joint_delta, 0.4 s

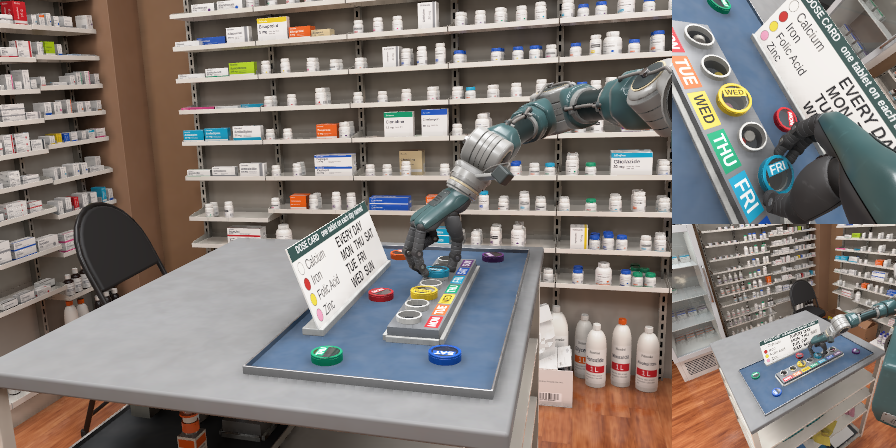R joints 44 85 -60 133 47 -56 52, 427 -259 48, 0 -2 -100, 99 12 -1, 37, tips 15 19 125, 24 71 125, 6 71 125, -10 43 56, -22 42 51. Torso joints 706. Base. Camera 701 883 379, -9 -97 -21, -99 10 -5

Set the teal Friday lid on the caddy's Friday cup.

R493497495496488508504485t500508499i499497499m500497499r500500500l501500500
